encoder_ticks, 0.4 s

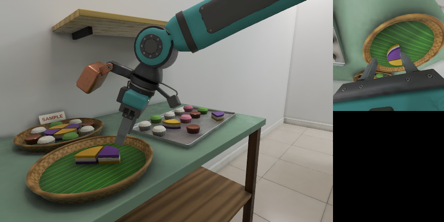R joints -41 2 110 5 43 -10, 569 461 67, 28 32 -90, -75 66 0, 64. Camera 144 638 241, 78 -57 -25, -60 -80 -4
1580,2067,3301,2101,2537,1931,64

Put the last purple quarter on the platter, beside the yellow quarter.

1665,1987,3361,2100,2563,1926,77
